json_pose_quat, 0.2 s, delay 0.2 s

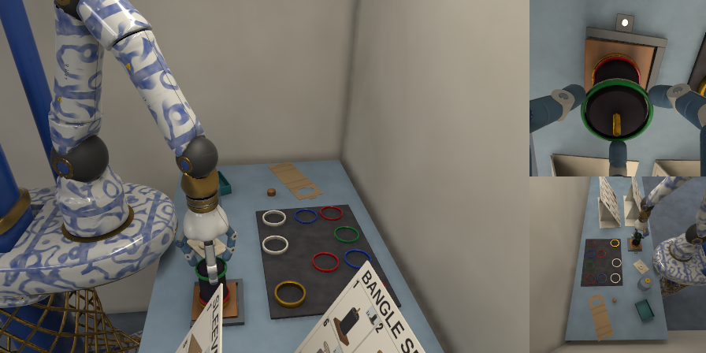R 326 -149 120, 1 -1 -100, 93 -38 1, 64, tips 0 -40 147, 34 19 146, -35 21 147. Base. Camera 395 -754 673, 7 86 -50, 100 -9 -2
{"arm": {"position": [0.326, -0.149, 0.120], "rotation": [0.007, 0.830, 0.557, 0.003], "gripper": 0.064, "thumb": [0.000, -0.040, 0.147], "index": [0.034, 0.019, 0.146], "middle": [-0.035, 0.021, 0.147]}, "base": [0.000, 0.000, 0.000]}

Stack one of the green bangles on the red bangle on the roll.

{"arm": {"position": [0.326, -0.149, 0.074], "gripper": 0.049, "thumb": [0.000, -0.037, 0.146], "index": [0.030, 0.018, 0.146], "middle": [-0.031, 0.019, 0.146]}}
